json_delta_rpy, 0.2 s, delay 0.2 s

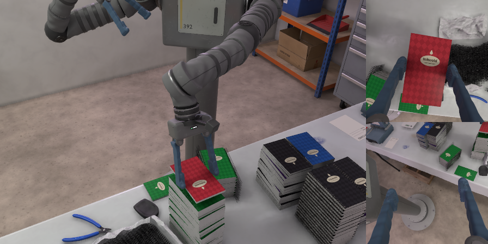R 306 -192 448, 15 72 -68, 96 -26 -6, 124. L 778 107 246, 27 22 -94, 64 -77 0, 83. Camera 1462 204 934, -79 -16 -60, -20 98 1

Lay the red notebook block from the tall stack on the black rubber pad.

{"left": {"position": {"x": -8.0, "y": -20.9, "z": 2.0}, "rotation": {"roll": -0.1, "pitch": 0.5, "yaw": -3.0}, "grip": 0.53}}
